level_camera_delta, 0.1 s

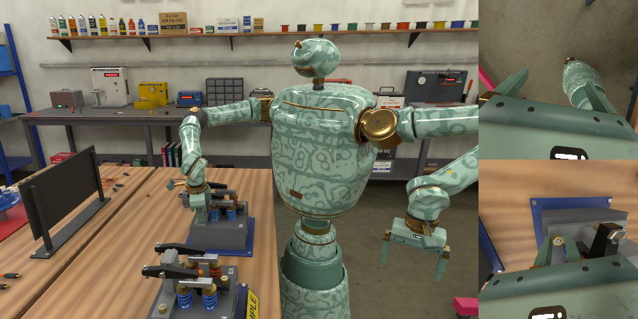R -142 532 880, 2 98 22, -14 -21 97, 24. L 432 525 606, -1 100 0, -85 -1 53, 110. Base. Camera 661, 0 35 94, 100 1 0

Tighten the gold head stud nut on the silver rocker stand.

R500500500499444487500 L500500500
